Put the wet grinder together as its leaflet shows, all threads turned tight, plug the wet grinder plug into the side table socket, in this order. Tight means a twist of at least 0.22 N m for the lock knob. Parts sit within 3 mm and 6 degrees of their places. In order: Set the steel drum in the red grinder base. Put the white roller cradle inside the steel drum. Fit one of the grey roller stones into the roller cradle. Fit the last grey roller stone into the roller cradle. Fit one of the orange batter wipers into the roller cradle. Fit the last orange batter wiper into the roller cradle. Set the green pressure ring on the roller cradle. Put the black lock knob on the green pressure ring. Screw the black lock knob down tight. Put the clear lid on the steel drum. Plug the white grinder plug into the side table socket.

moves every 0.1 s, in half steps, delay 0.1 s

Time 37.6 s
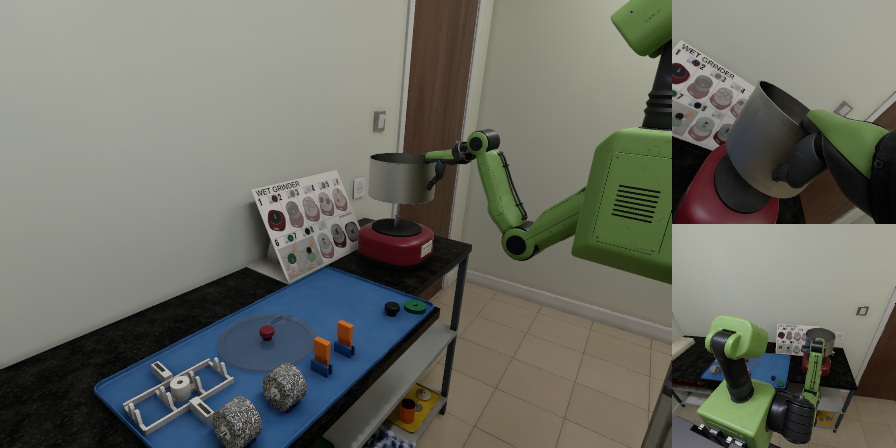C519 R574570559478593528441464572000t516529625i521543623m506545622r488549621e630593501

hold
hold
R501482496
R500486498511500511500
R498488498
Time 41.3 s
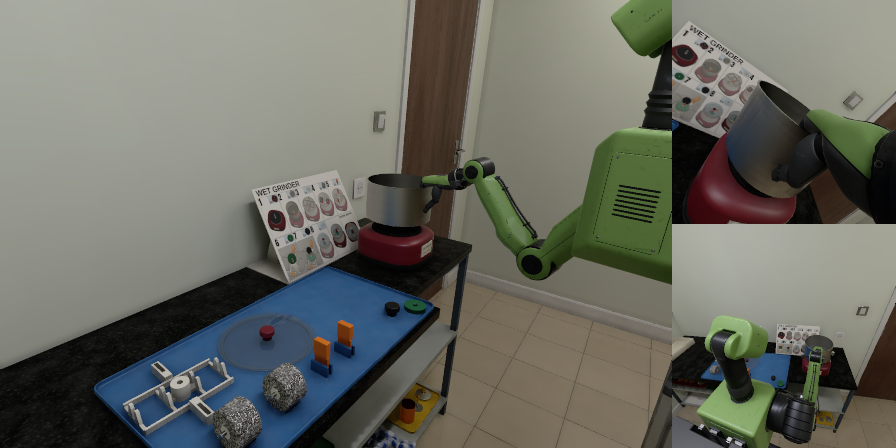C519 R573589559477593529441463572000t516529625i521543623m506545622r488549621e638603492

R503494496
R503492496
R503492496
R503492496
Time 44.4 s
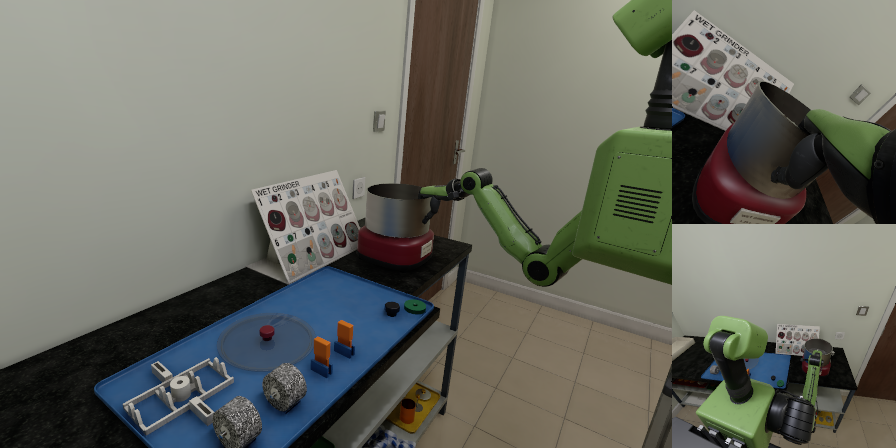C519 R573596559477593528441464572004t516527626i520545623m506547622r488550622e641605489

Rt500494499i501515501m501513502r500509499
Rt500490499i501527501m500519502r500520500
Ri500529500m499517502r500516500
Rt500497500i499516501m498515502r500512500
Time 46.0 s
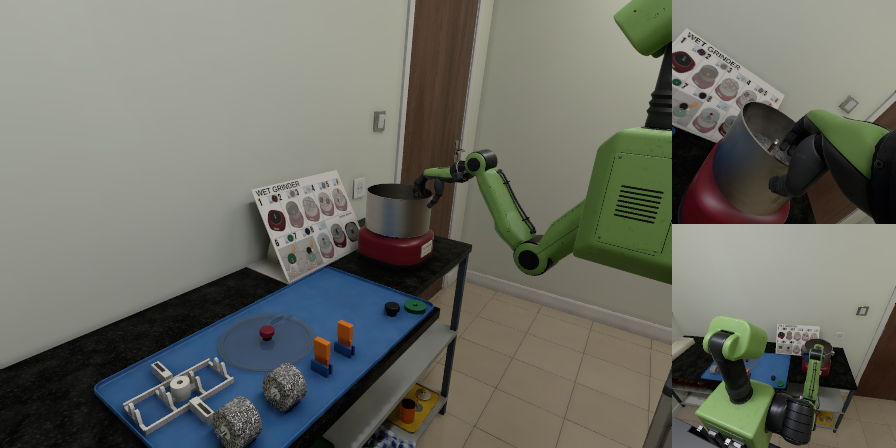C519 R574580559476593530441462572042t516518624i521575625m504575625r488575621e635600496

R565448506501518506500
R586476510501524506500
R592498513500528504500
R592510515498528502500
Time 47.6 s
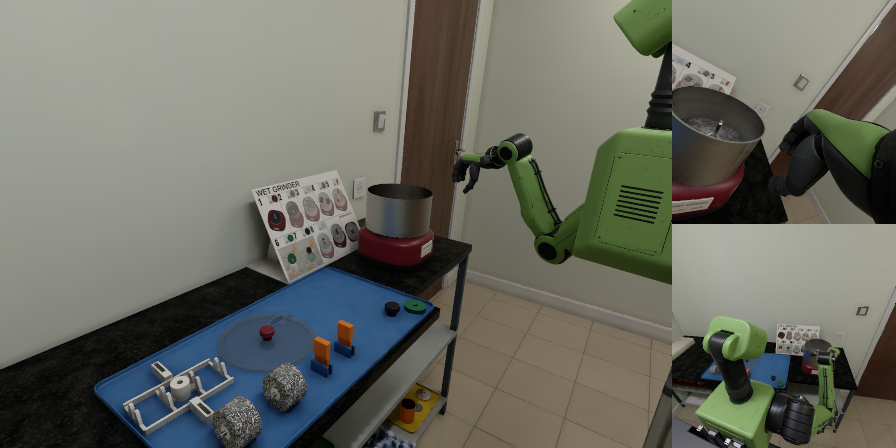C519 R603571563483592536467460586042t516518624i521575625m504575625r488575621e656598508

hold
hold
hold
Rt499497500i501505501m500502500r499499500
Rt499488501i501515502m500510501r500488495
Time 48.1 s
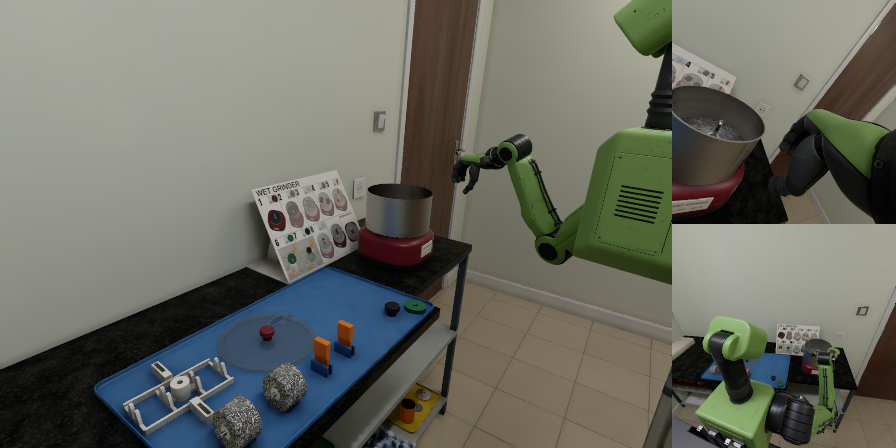C519 R603571563483592536467460586042t516518624i521575625m504575625r488575621e656598508

Rt500478500i502523500m501521501r501471478
Rt500475498i502521498m502526500r502468458
Rt500481498i502515498m502521499r502481455
Ri501509498r501494469
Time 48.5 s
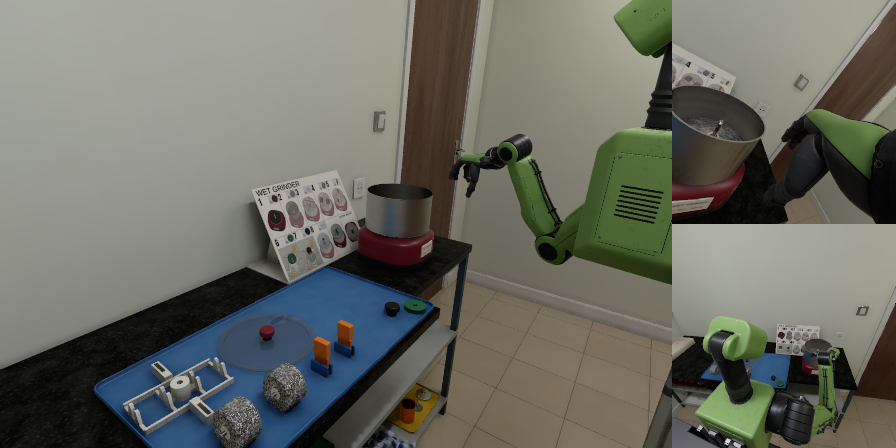C519 R603571563483592536467460586083t515498625i523597626m505595627r489546598e656598508

hold
Rr500500495
hold
B500500502
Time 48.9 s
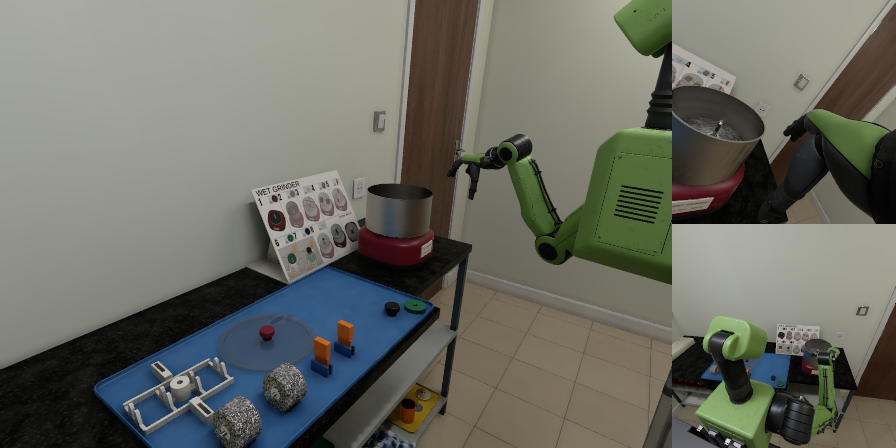C519 R603571563483592536467460586096t515488623i524606624m506606625r490540566e656598508

B500500509
B501500520
B501500532
R496500500 B501500543
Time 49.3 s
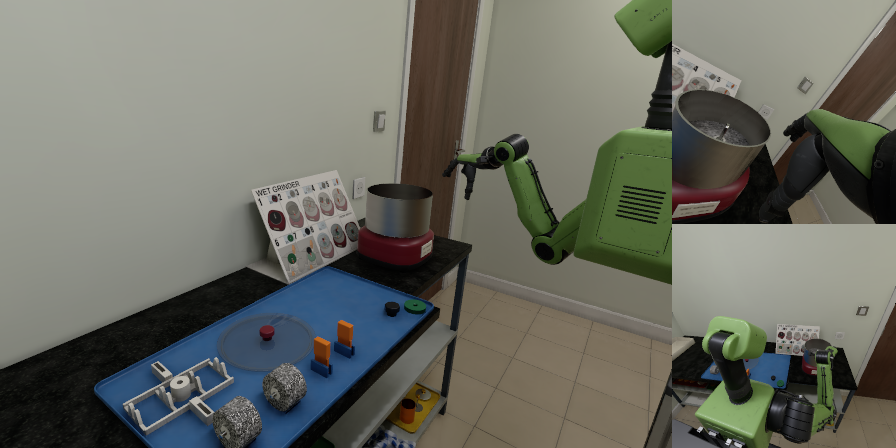C519 R597571561481592535464460584096t515488623i524606624m506606625r490541566e654598508

R496500499 B501500552
B502500561
R498500498500500500500 B502500568
B502500574
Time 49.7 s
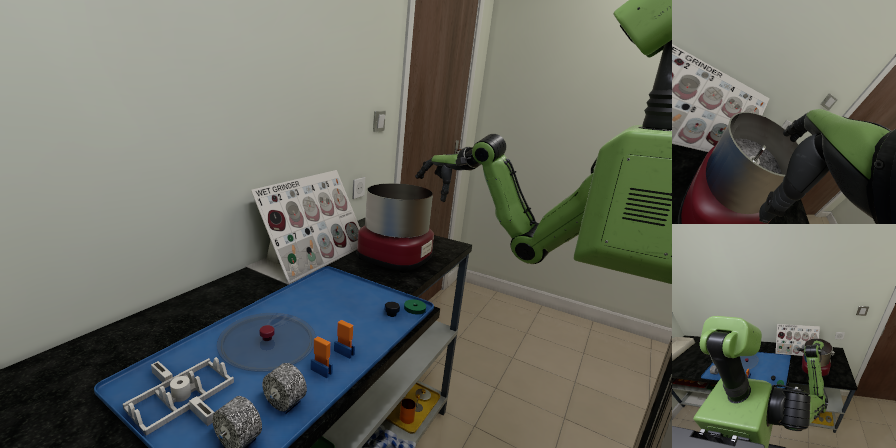C519 R574571552476592532451460577096t515488623i524606624m506606625r490541566e639598508

B502500578
B502500581
B502500582
B502500582
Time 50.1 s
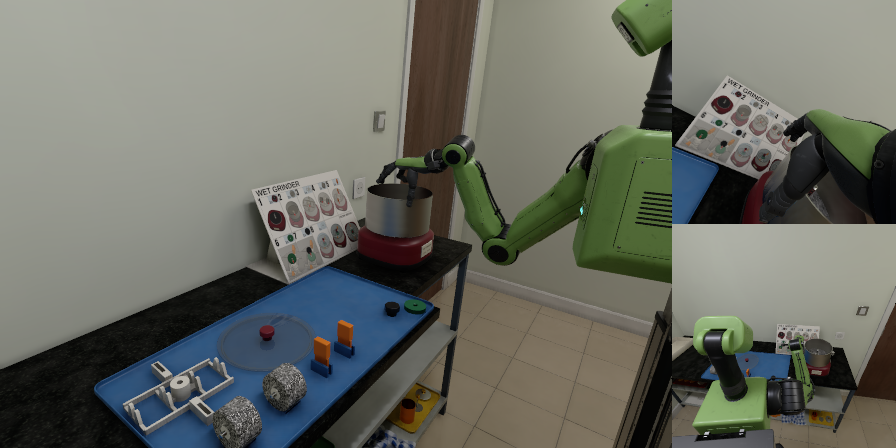C519 R543571532469592525435460564096t515488623i524606624m506606625r490541566e617598504

B502500580
B502500577
B502500571
B502500564
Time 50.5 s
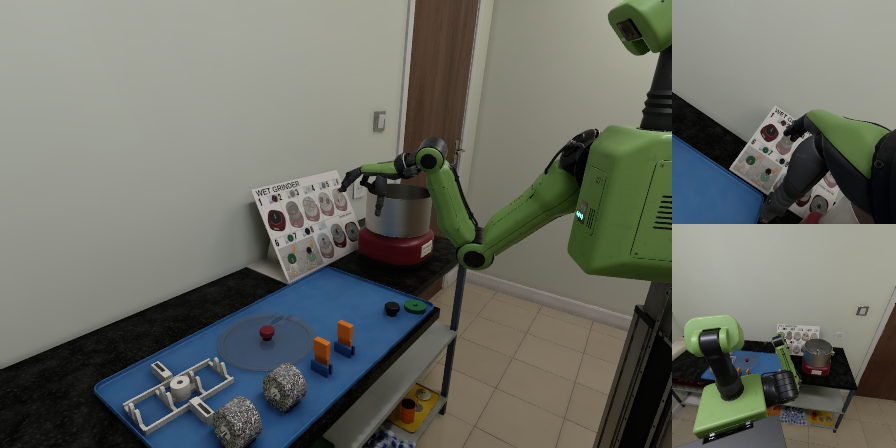C519 R518571505464592518422460548096t515488623i524606624m506606625r490541566e596598495

B502500556
B502500547
B501500537
R502500502 B501500526
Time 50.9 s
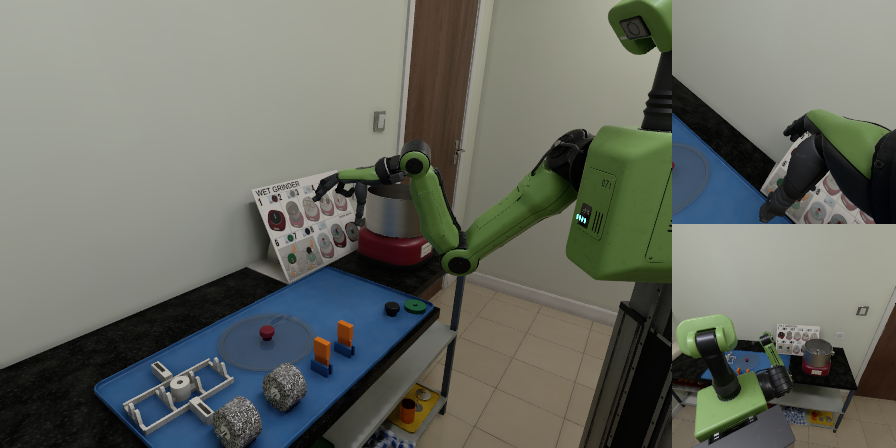C519 R504571485462592512415460535096t515488623i524606624m506606625r490541566e582598486

B500500515
B501500507
B502500508
B504500518
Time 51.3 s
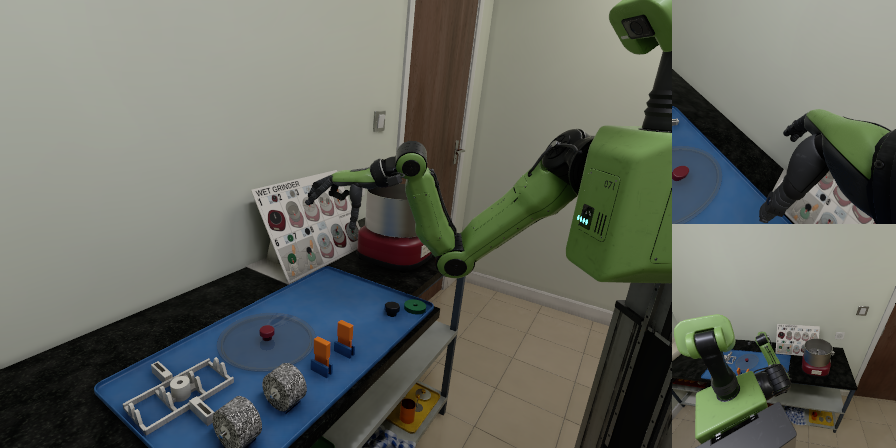C519 R502571479461592511414460532096t515488623i524606624m506606625r490541566e579598483

R498500498 B506500530
B508500541
R498500498 B510500551
R498500498 B512501560
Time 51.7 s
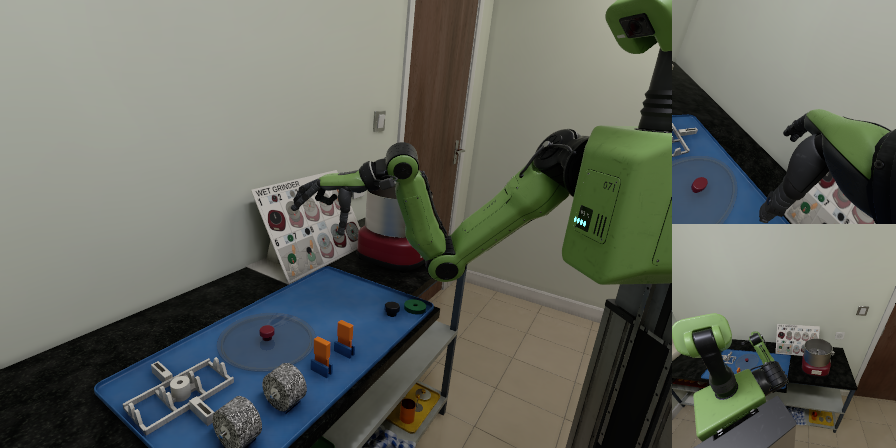C519 R493571465461592507411460523096t515488623i524606624m506606625r490541566e571598477

B514501567
B515501573
R500500498 B516501577
B517501581
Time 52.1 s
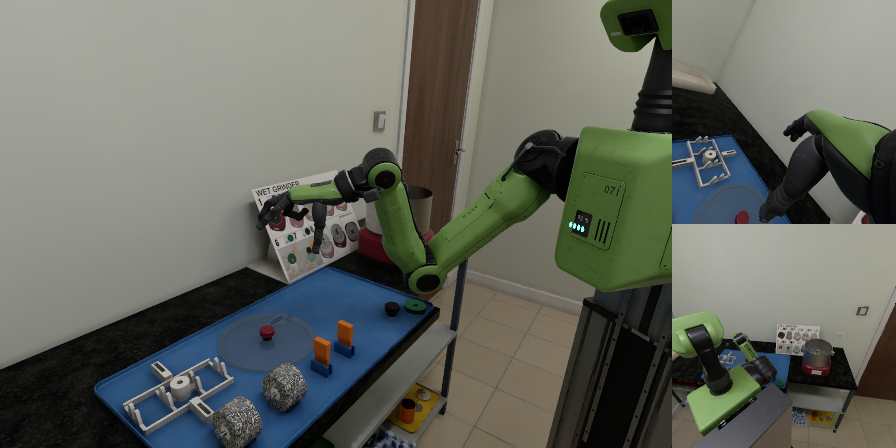C519 R480571433460592499408460505096t515488623i524606624m506606625r490541566e555598462

B517501583
B517501583
R502500498 B516501582
B516501579
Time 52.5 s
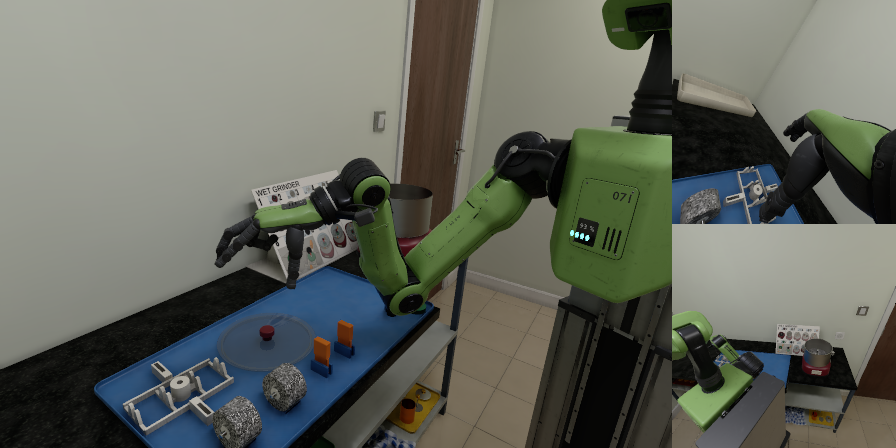C519 R473571393462592489410460483096t515488623i524606624m506606625r490541566e539598438

B515501575
B514501569
B513501562
B511501554
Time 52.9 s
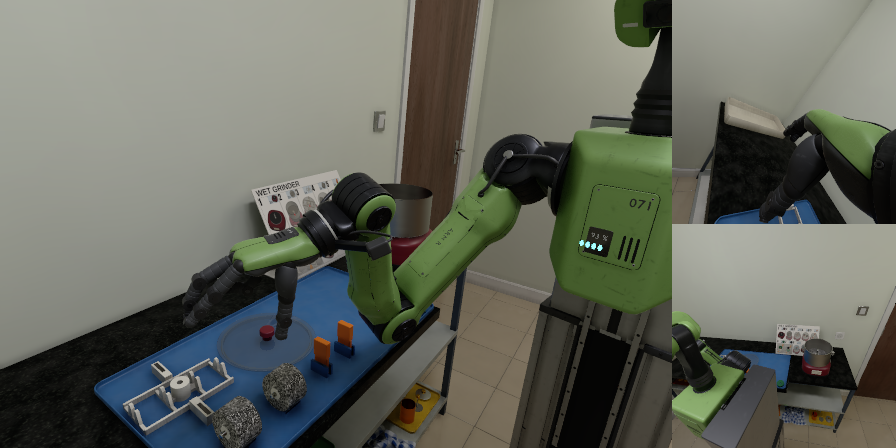C519 R475571356465592482415460465096t515488623i524606624m506606625r490541566e530598414

B509501544
R500498502 B507500533
B505500522
B503500512
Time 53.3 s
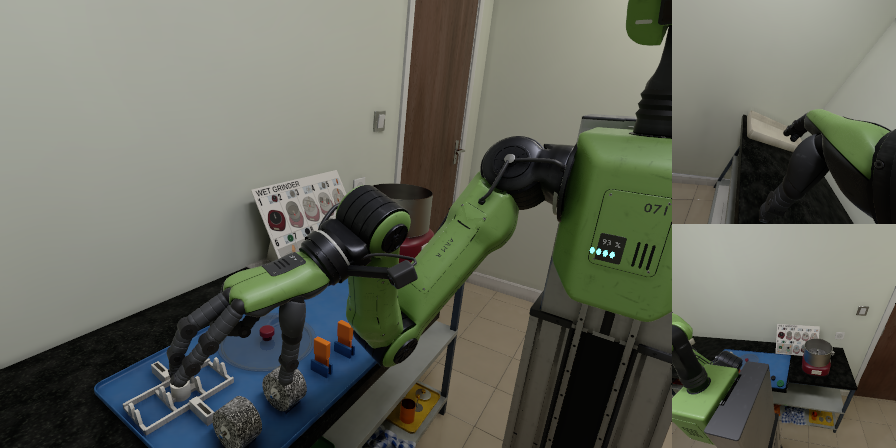C519 R480571336467592478420460455096t515488623i524606624m506606625r490541566e527598398

R500500504
hold
hold
hold
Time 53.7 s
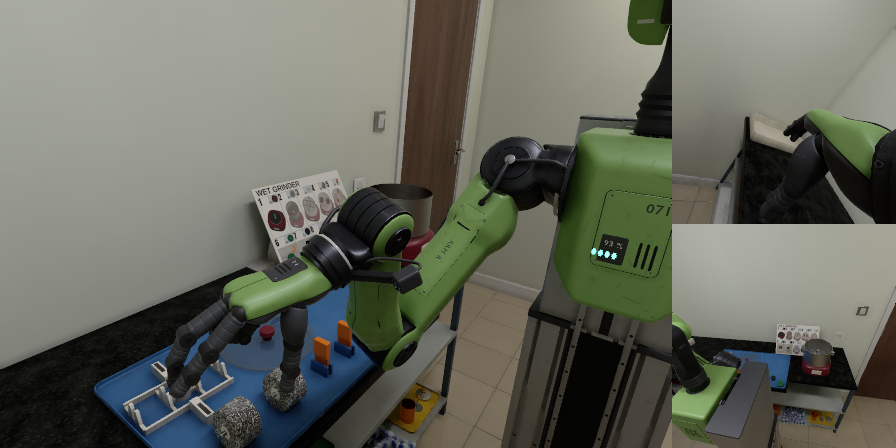C519 R480571334467592477421460454096t515488623i524606624m506606625r490541566e527598396

R500500498
hold
hold
hold
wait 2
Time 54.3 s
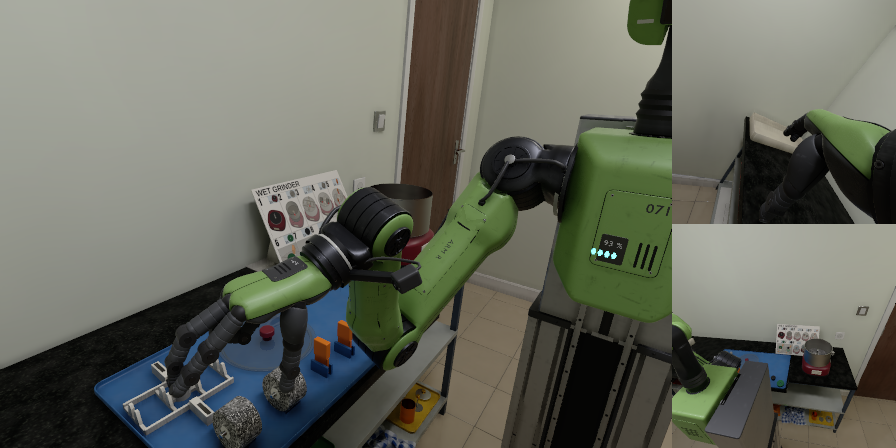C519 R480571334467592477421460454096t515488623i524606624m506606625r490541566e527598396

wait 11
R473516525504512498500t500511502i500491502m500495500
R444534549507524493500t500517502i500485502m500488500
R429546563509530491500t500516501i500486501m500488500
R431548563511530491500t500511500i500491499m500488500
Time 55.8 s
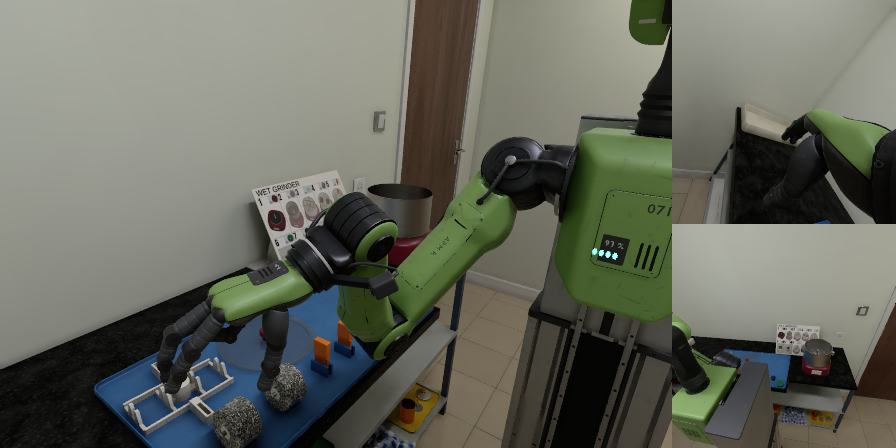C519 R473576341468593484415464462080t515500625i524594626m506598625r490541566e524597401

R435548560513528490500t500511500i500492499m500488500
R437548560513530488500t500507500i500490500m500488500
R437548564513530488500t500506500i500495500m500494500
R438548566513530488500i500495500m500495500
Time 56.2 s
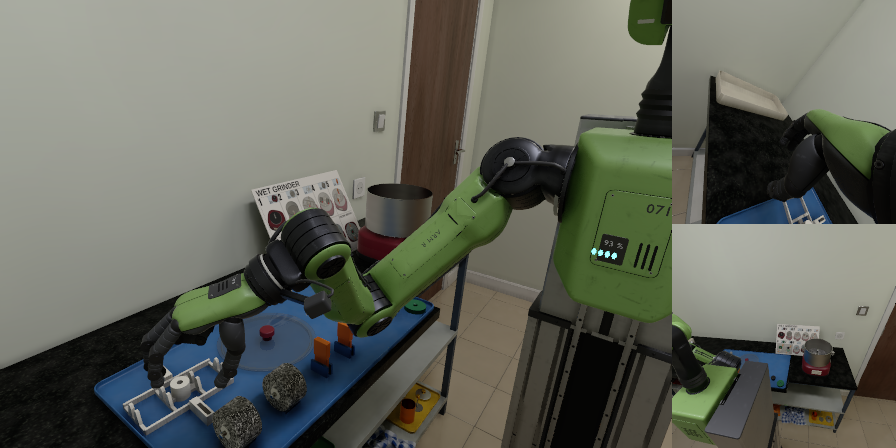C519 R460586354474597498406474479055t515512625i524582626m506583625r490541566e519594412

R440550568513530488500t500505500
R444550569510530487500t501520497i499490499m500490498r500500498
R444550571510532487500t500505499i500497500m500497499r500499500
R447548573511532489500t500495500i500501500m500501500
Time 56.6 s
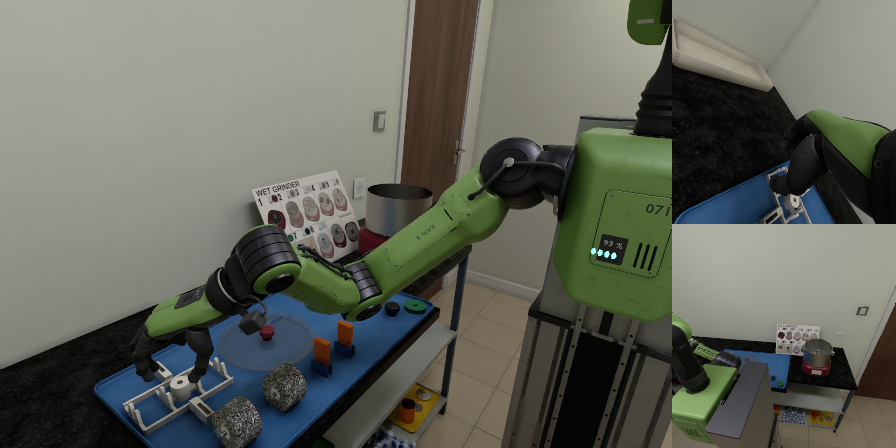C519 R448597369484598511401485498036t515525624i523575625m506576624r490541565e515590418

R449548575509532489500r500500501
R453550576509532489500
R457550578507532489500
R459552578507532489500
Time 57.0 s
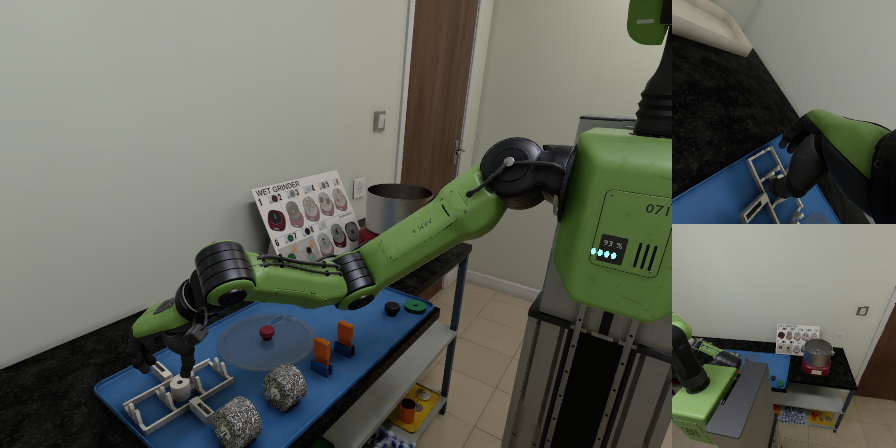C519 R439606382496598518402492518048t515516624i523578625m506579625r490540566e512586421

R465554579507532489500
R473550576505530489500
R486532548503520494500
R496510519
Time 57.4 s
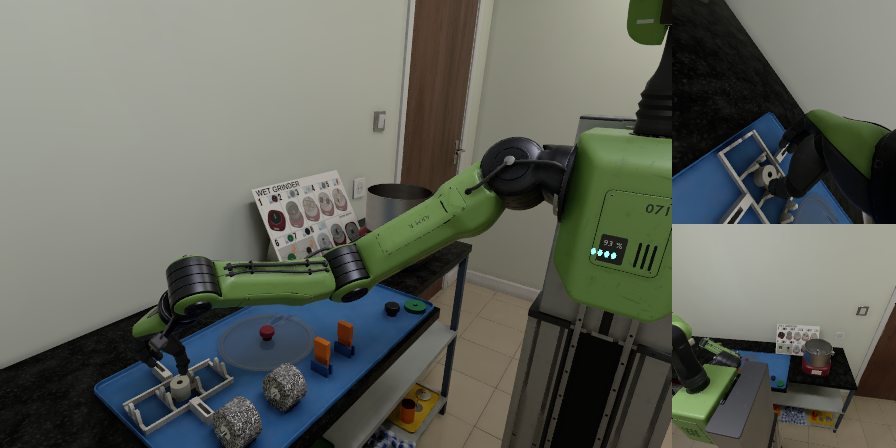C519 R432618400510597522409500541049t515515624i523578625m506579625r490540566e510583422

hold
hold
hold
hold
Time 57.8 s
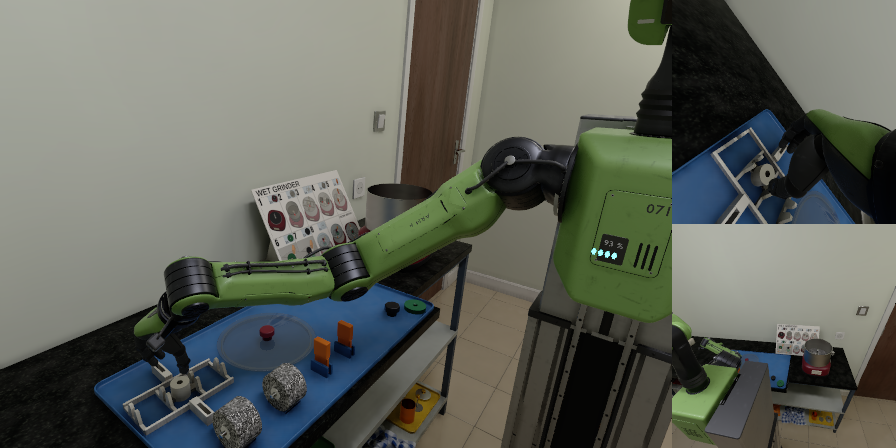C519 R432619401510597522409500542049t515515624i523578625m506579625r490540566e510583423

R502522504
R505542507
R505554511
R505550511
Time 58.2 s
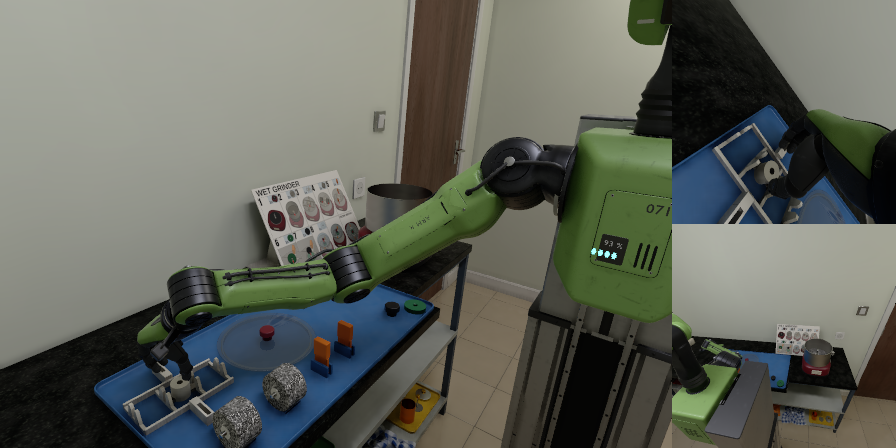C519 R432624402510597522409500542049t515515624i523578625m506579625r490540566e511584423

R505542507
R505530505500498500500
R502518504
R502510502
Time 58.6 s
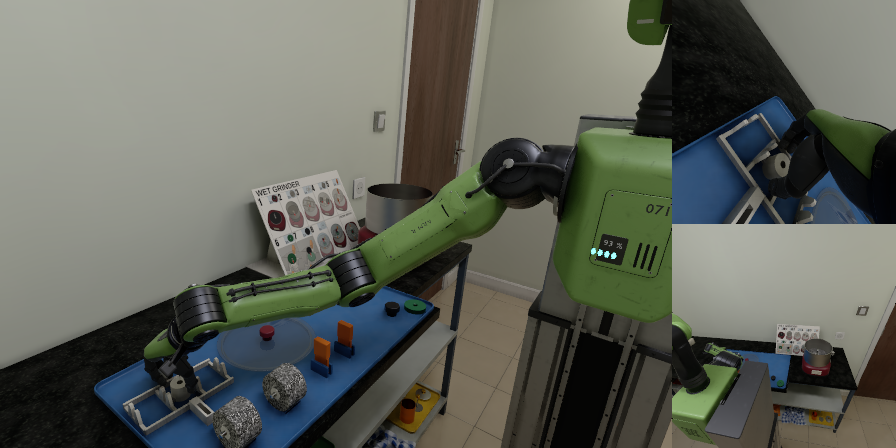C519 R433632404510597522409500542049t515515624i523578625m506579625r490540566e513586424

R500504500
hold
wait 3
Rt500505500i500496500m500496500
Rt500506500i500495500m500495500
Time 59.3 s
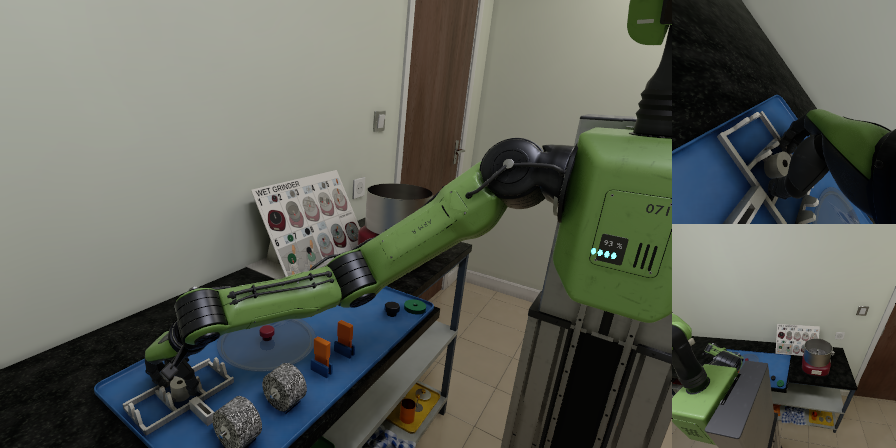C519 R433633404510597522409500542049t515515624i523578625m506579625r490540566e513587425

hold
Rt500504500i500496500m500495500
Rt500504500i500496500m500496500
Ri500496500m500496500
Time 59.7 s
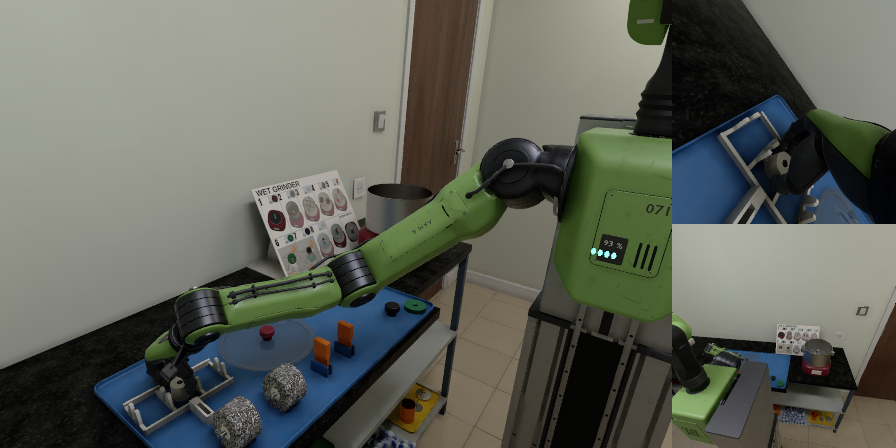C519 R433633404510597522409500542037t515521624i523573625m506573625r490540566e513587425

Rt500504500i500496500m500496500
Rt500504500i500496500m500496500
Rt500499500i500496500m500498500
Ri500496500m500501500
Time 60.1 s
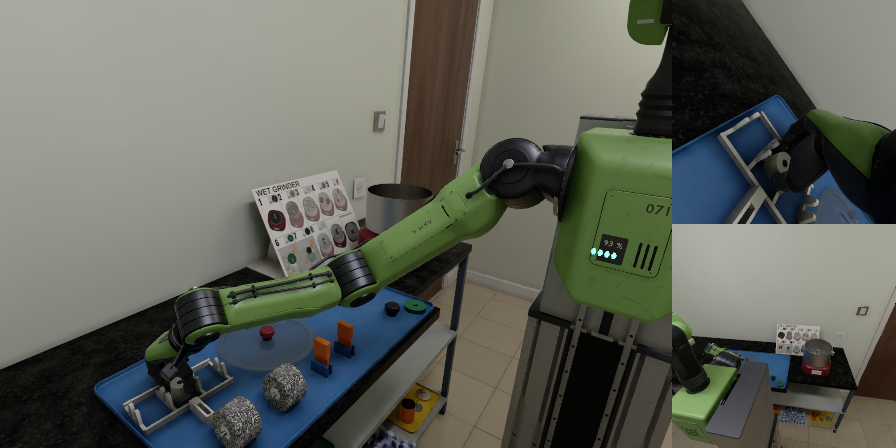C519 R433633404510597522409500542030t515524625i523568625m506569625r490540566e513587425

Rt500502500i501500500m500499500
Rt501511498i500497499m500495499r500500499
Rt501517496i499494498m500492497r500500497
Rt501513497m500494498
Rt501514496m500493497r500500497
Rr500500497
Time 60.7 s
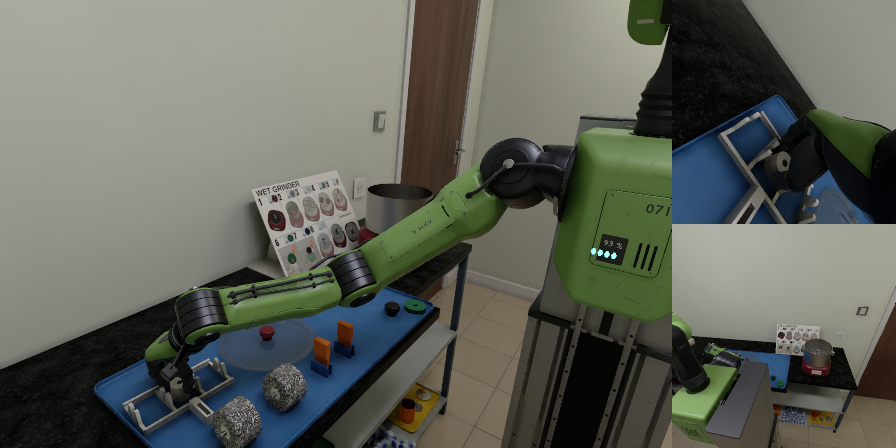C519 R433633404510597522409500542027t515525624i524566625m506568625r490540563e513587425

Ri499494498
Rt501515496i499493498r500501497
Rr500501497
Rm500492497
R500494500t501516496r500501497
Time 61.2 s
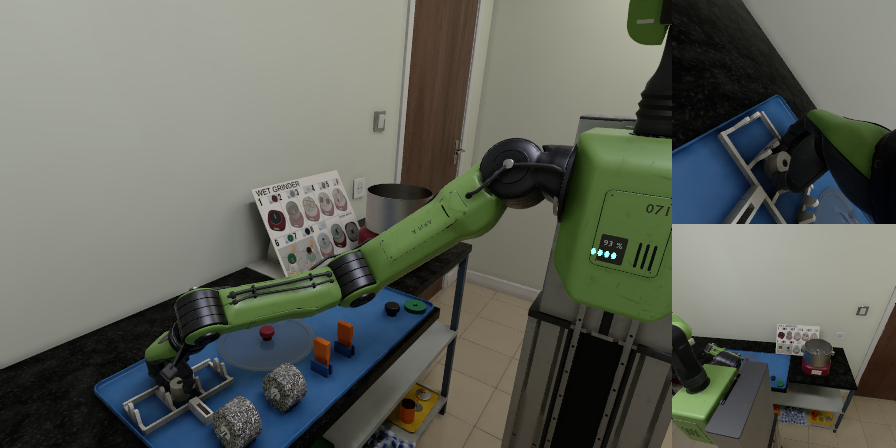C519 R433633404510597522409500542026t515526624i524566625m506568625r490541559e513587425

R502488500500502500500
R500484500500504500500t501517496i499492498
R500478502500504500500m499491497r500501499
R497452508504508500500
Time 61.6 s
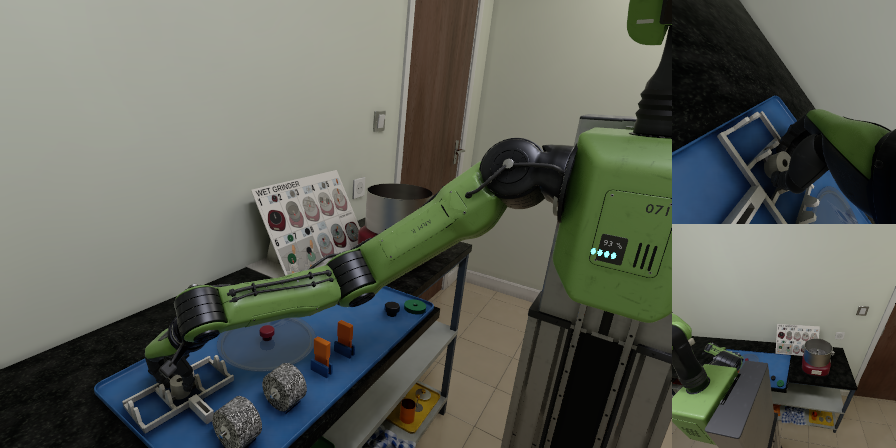C519 R433632404511597522410500543026t515526624i524566625m506568625r490542556e513586425

R492420517506510499500t501519495i498491498m500490497
R488400520506508499500
R486394520506504497500
R483392508504496498500
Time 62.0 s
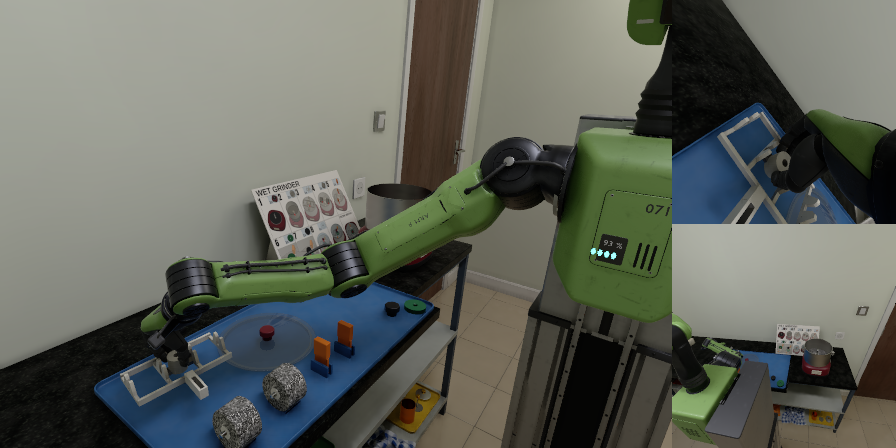C519 R432617407512596524412499548026t515526624i523566625m506568625r490543555e509581425

R481390496502490498500
R480392486500484498500
R482392482498482500500
R481392480496480502500
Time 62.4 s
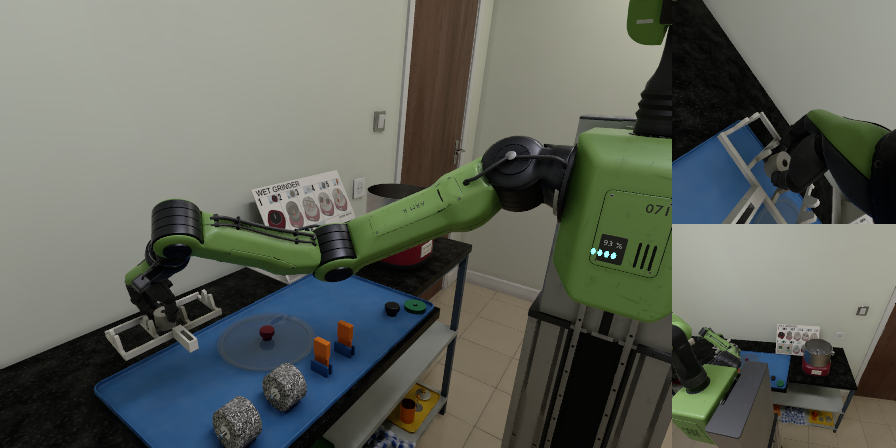C519 R428595407512596526409500542026t515526624i523566625m507568625r490543555e503572423

R484390482496478502500
R486390488496478500500
R489396495496482500500
R496434499496490500500
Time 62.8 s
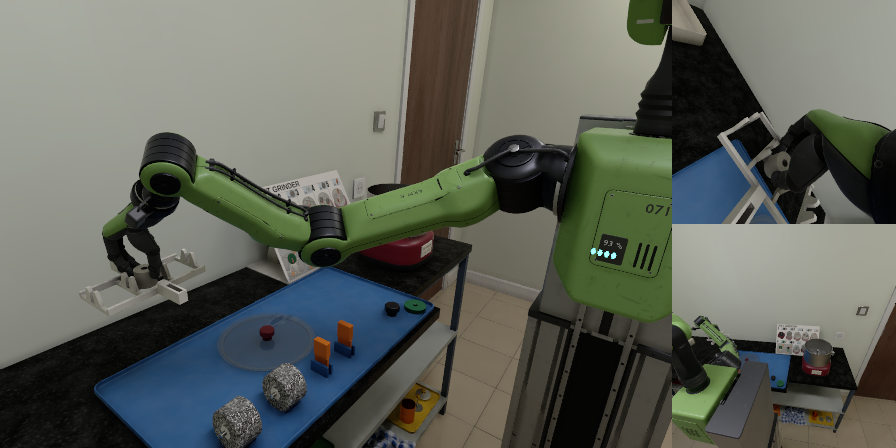C519 R424572403507597525404500528026t515526624i523566625m507568625r490543555e498562419

hold
R500500500
hold
R500500500
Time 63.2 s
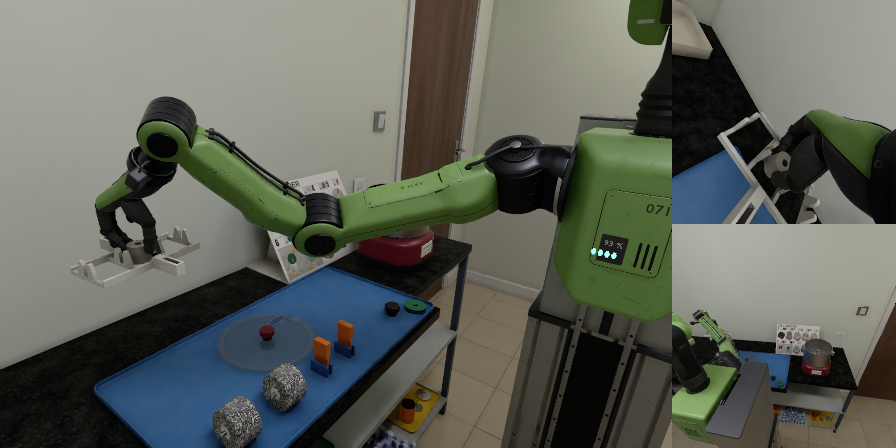C519 R423564403506597523403500524026t515526624i523566625m507568625r490543555e497558417

hold
B499500500
B495500500
B490500500
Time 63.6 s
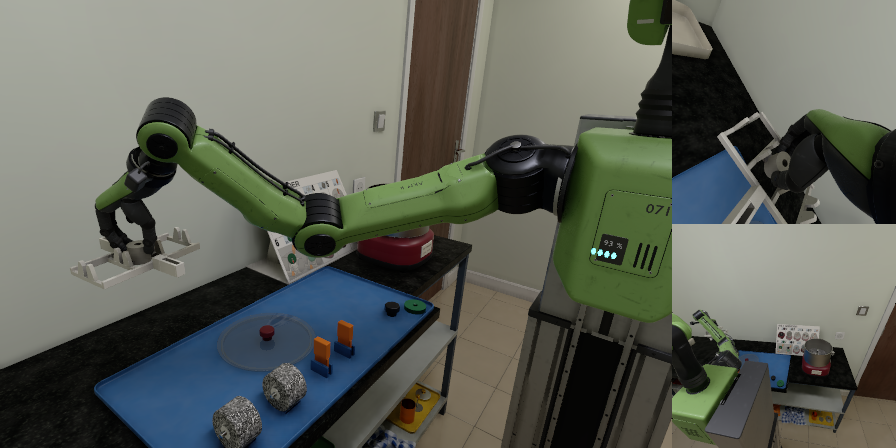C519 R423564403506597523403500524026t515526624i523566625m507568625r490543555e497558417

B484500500
B479500500
B473500500
B468500500
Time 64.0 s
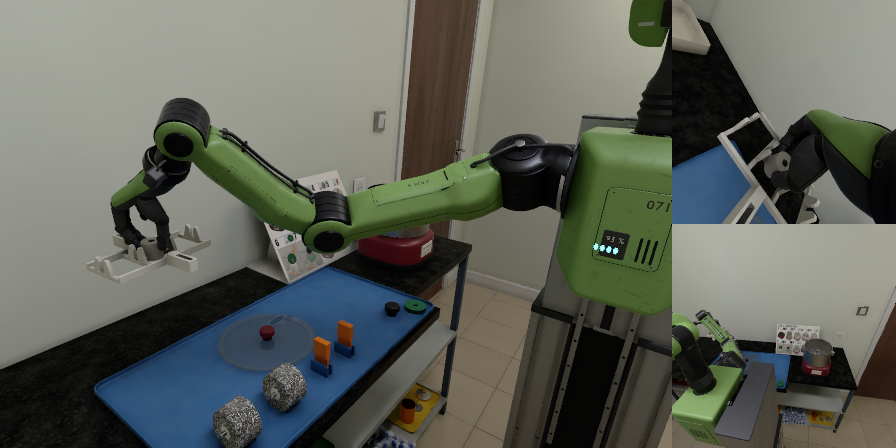C519 R428564409506597523403500524026t515526624i523566625m507568625r490543555e500558422

B463500500
B458500500
B453500500
B449500500
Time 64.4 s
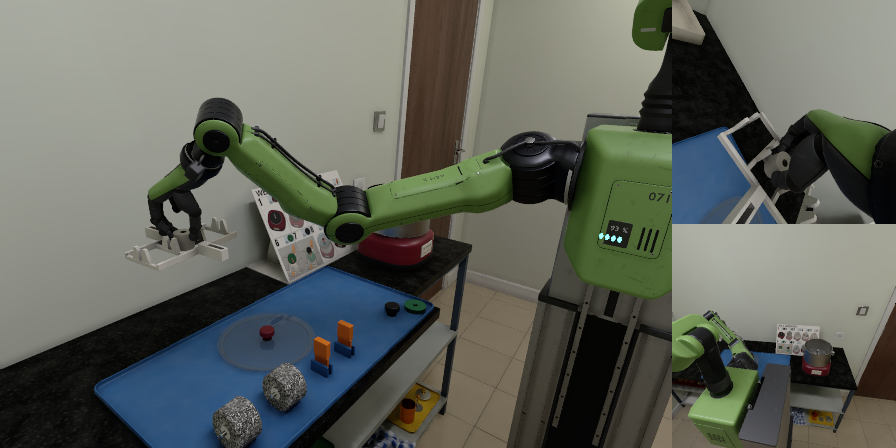C519 R438564421506597523403500524026t515526624i523566625m507568625r490543555e510558434

B445500501
B442500501
B438500501
B434500501
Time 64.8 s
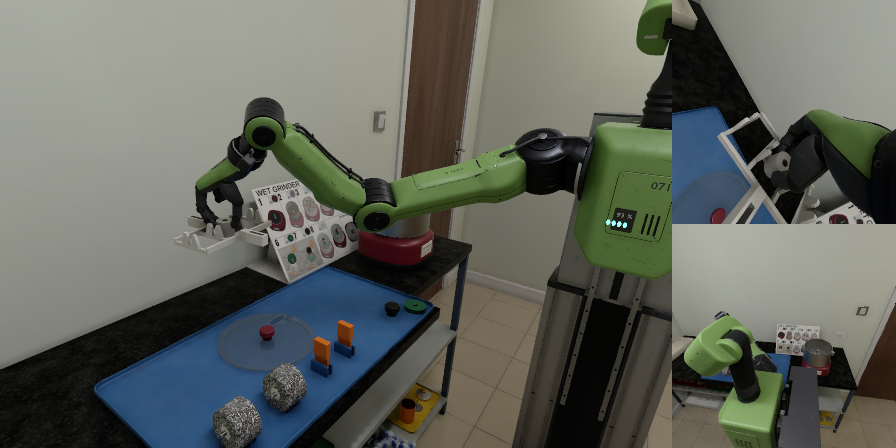C519 R452564440506597523403500523026t515526624i523566625m507568625r490543555e524558451

B432500501
B429500501
B427500501
B425500501
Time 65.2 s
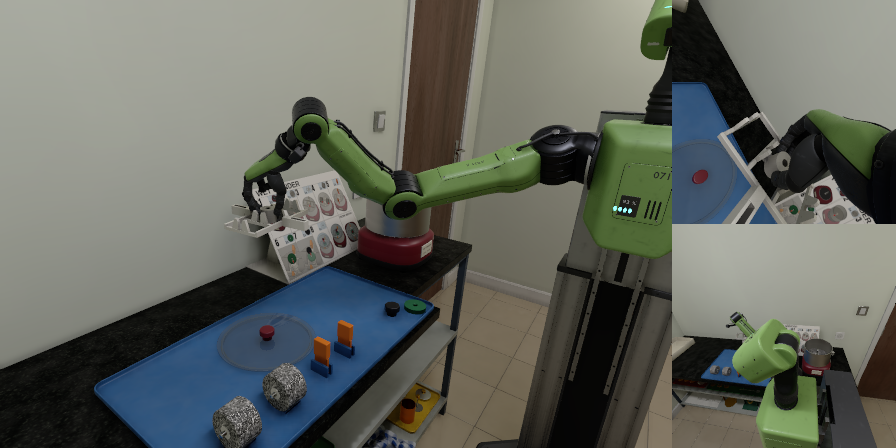C519 R470564462506597523403500523026t515526624i523566625m507568625r490543555e541558474

B424500501
B423500500
B422500501
B422500501
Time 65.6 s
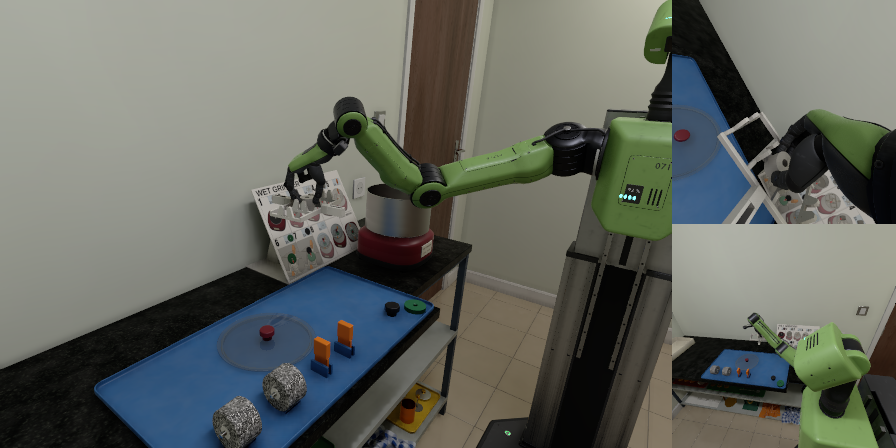C519 R489564487506597523403500523026t515526624i523566625m507568625r490543555e560558498

B423500501
B423500501
B424500501
Rt500519494i499492497m499490496 B426500501
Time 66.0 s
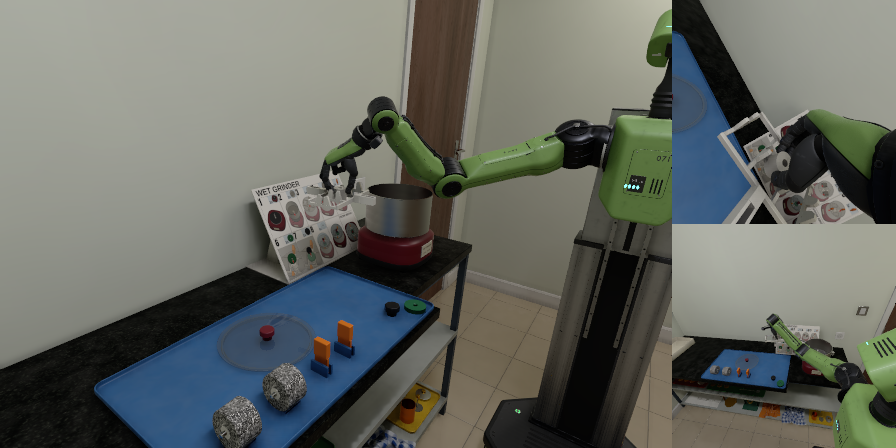C519 R509564512506597523403500523026t515526624i523566625m507568625r490543555e580558524

B428500501
B430500501
B432500501
B436500500
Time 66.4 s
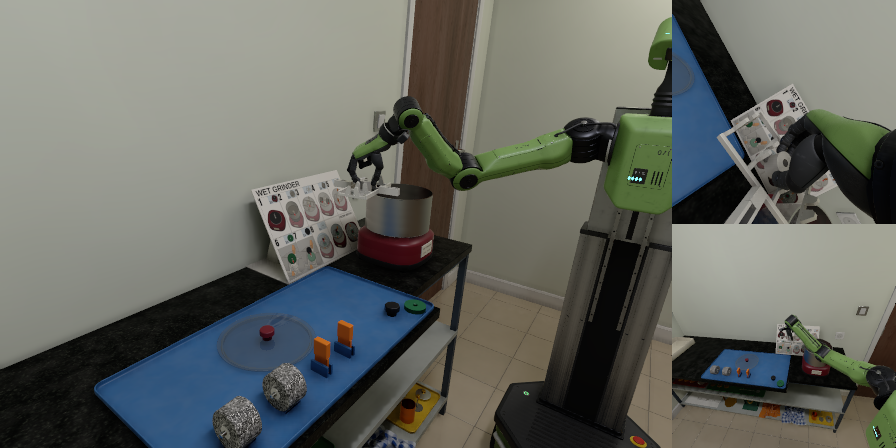C519 R527564536505597523403500522026t514526624i524566625m506568625r490543555e598558548

B439500500
B442500500
B446500501
B450500501
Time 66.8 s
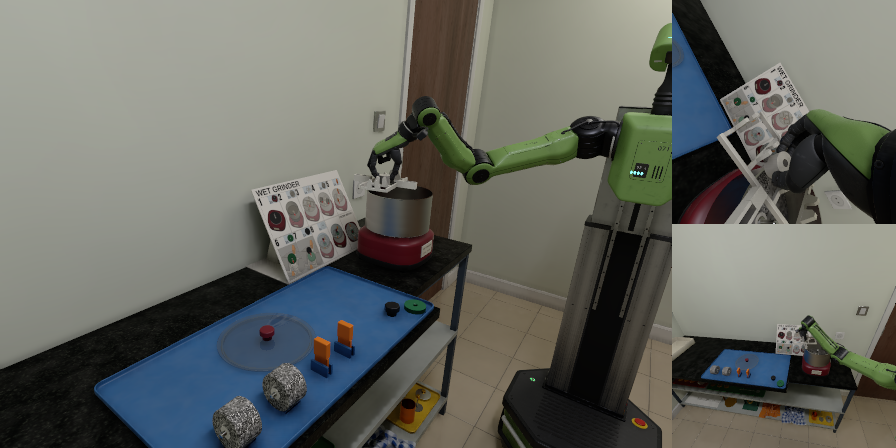C519 R543564556505597523403500522026t514526624i524566625m506568625r490543555e614558568

B455500501
B460500500
B465500500
B470500500
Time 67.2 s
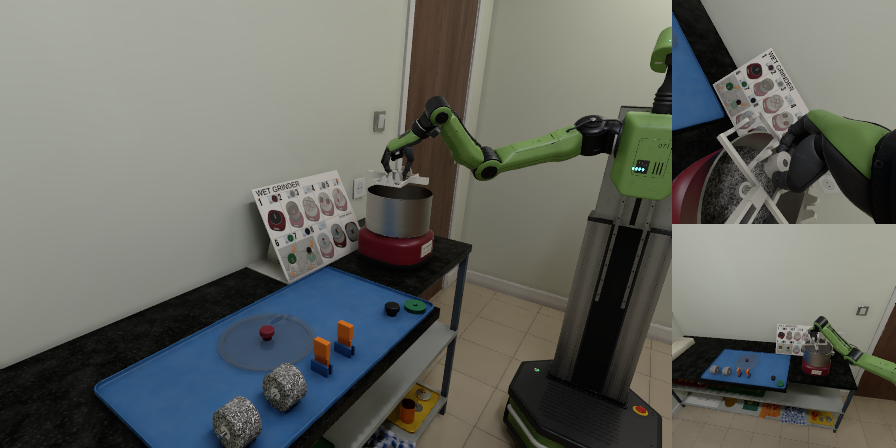C519 R554564570505597523402500522026t514526624i524566625m506568625r490543555e626558584

B475500501
B480500500
B485500500
B491500500
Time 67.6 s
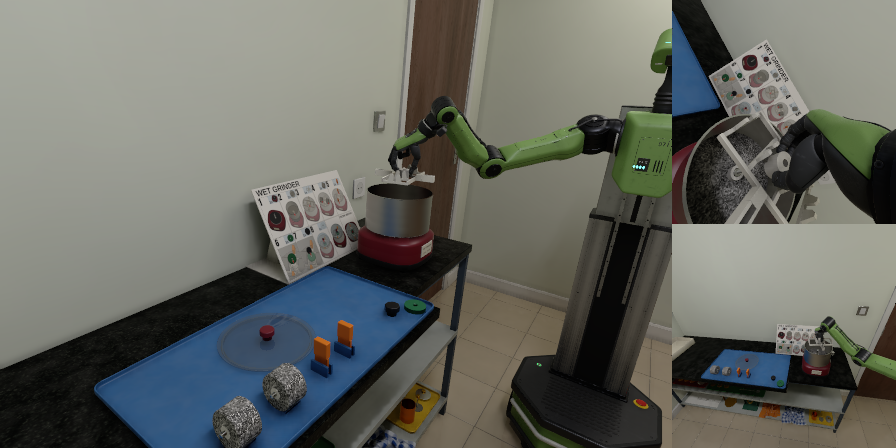C519 R559564577505597523402500522026t514526624i524566625m506568625r490543555e632558592

hold
hold
R498504496
R487524492496504500500
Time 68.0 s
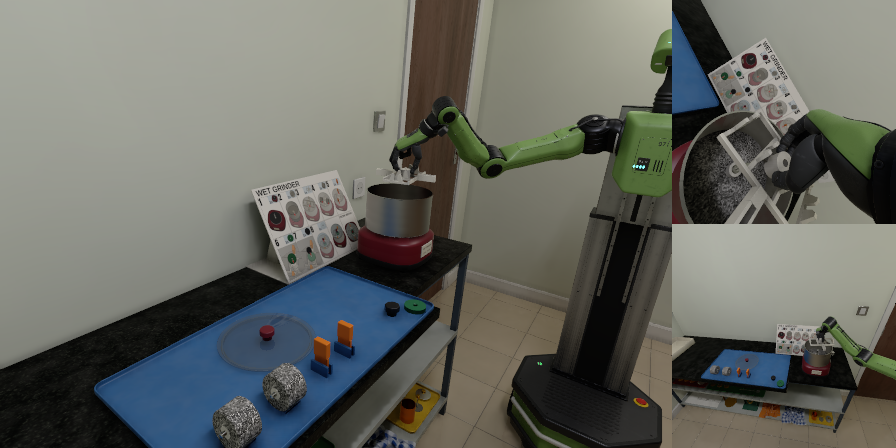C519 R560564579505597523402500522026t514526624i524566625m506568625r490543555e634558594

R478550489492508501500
R480578488494512501500
R489588493498514500500
R498560498
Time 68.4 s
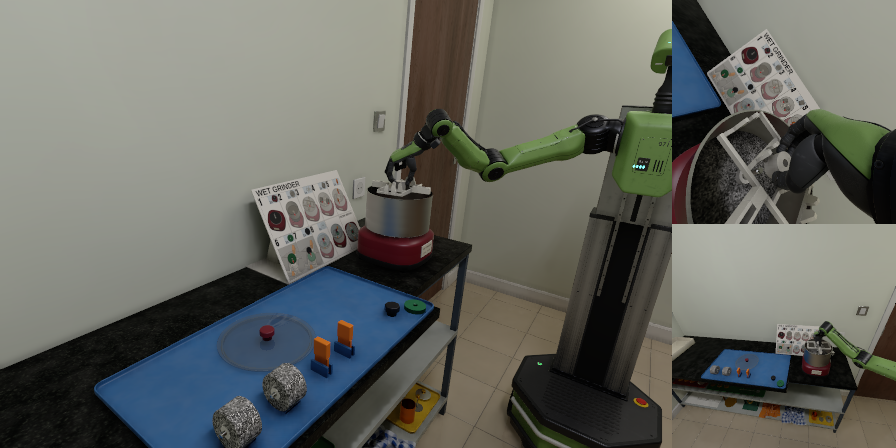C519 R557576577507598519404501528026t514526624i524566625m506568625r490543555e635560593

R502520500
hold
R502498498
R500500498500502500500
